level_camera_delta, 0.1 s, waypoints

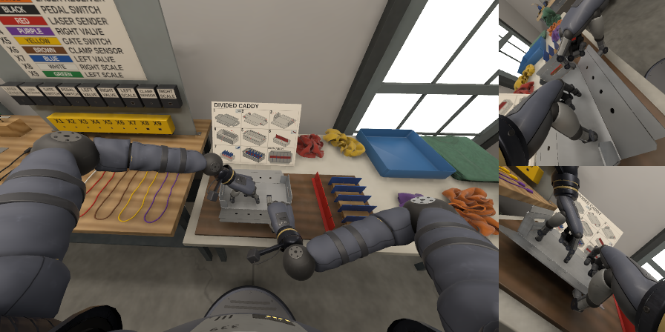R 74 553 280, -6 88 48, -12 -48 87, 36, tips 16 11 110, 15 80 110, 6 43 74, -10 41 66, -21 39 60. L -14 576 343, 1 100 1, -100 1 4, 59, tips 15 5 124, 15 -94 126, 6 -44 70, -10 -40 62, -21 -40 56. Base. Camera 1393, 0 73 68, 100 0 0

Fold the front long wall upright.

R500480520498497501496t500504498i500499501m500500500r500500499l500500500 L496522499499500502484t500479501i501515501m500500496r500500497l500500498 B500500500
